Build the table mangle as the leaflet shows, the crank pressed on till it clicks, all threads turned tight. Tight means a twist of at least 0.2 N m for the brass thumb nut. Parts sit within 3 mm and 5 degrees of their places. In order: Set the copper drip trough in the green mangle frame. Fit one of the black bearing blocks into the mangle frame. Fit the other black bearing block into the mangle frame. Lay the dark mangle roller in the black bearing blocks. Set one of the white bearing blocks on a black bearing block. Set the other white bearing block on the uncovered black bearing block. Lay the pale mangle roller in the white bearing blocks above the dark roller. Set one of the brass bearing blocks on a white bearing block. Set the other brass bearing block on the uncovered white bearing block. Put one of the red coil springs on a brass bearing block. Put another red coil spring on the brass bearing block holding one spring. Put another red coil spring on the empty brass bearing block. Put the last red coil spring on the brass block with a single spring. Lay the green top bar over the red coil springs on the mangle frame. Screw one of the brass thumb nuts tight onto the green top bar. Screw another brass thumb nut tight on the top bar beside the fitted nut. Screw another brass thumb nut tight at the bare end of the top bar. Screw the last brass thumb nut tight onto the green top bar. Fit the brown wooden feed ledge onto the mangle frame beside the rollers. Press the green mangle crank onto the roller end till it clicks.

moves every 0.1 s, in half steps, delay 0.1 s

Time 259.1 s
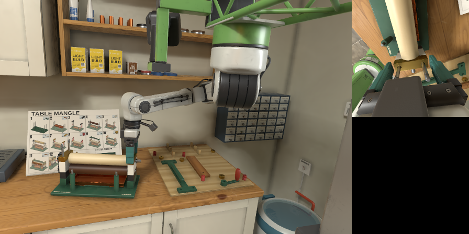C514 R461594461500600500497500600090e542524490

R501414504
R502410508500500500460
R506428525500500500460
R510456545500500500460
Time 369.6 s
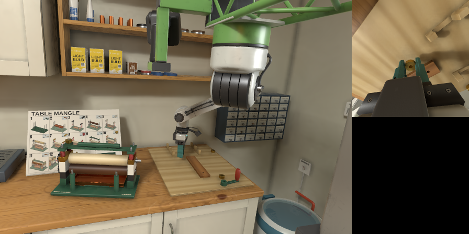C514 R512616524500600500517500598026e577517484

R425450452500472500500e467464514
R417456446500468500500e455476518
R412458443500466500500e451478517
R412460443500466500500
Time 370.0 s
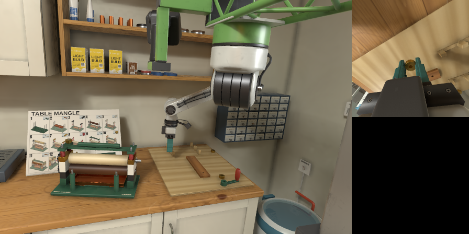C514 R495606513500600500495500600026e569511487

R412460443500466500500
R412462443498466501500e435478514
R412460443498466501500
R412460443500466500500
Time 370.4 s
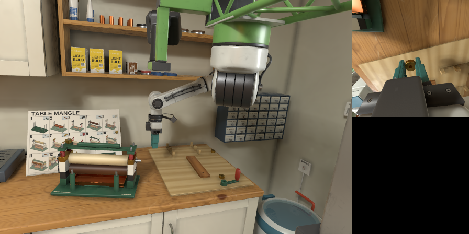C514 R478599502500600500473500596026e559508490

R412460445500468500500
R412460445500468500500e423480502
R414460443500466500500e416478499
R412460443500466500500e415482495
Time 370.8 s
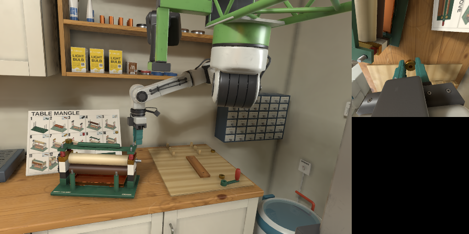C514 R457589489500600500447500585026e539503491

R412462443500468500500e418488492
R412462443500466500500e419488487
R412466443500466500500e415490482
R411470441500466500500e414498478
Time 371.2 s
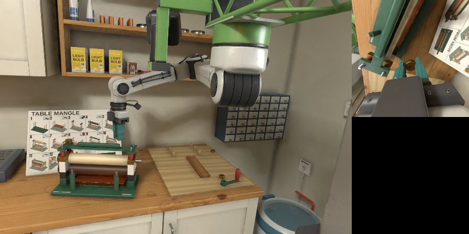C514 R438582477500600500428500569026e520500488

R409476442501466502500e410500473
R409480440501466502500e408502467
R407486441500464500500e409508461
R407488441500464500500e409508455
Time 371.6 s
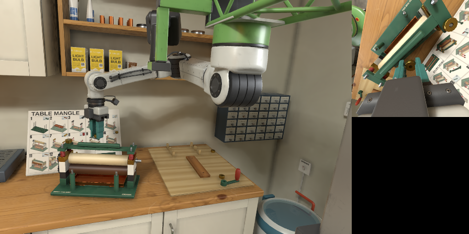C514 R418577464500600500412500548026e501501481

R409490442500466500500e411510450
R414490445501468502500e415510447
R425494452501472502500e430510450
R440494462501470502500e443510457
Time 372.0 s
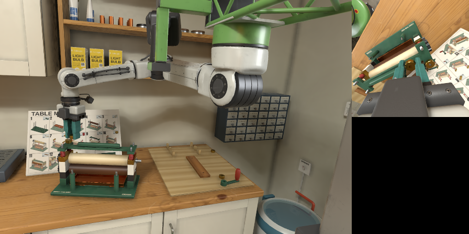C514 R400576453500600500404500526026e483503470

R466496479500446500500e469508474
R489498493500418500500e491504492
R500498500500406500500e502504501
R500498500500402500500
